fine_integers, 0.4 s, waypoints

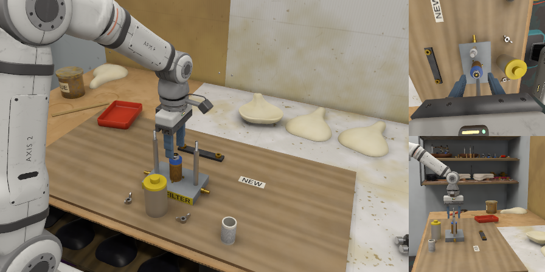R 492 -79 141, 0 0 -100, -100 1 0, 50. Base. Camera -180 -424 657, 79 31 -54, 38 -92 3
49231,-7863,14128,22032,-22359,8,5002,0,0,0

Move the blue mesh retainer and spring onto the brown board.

49280,-7887,11116,22046,-22381,32,5002,20,0,0
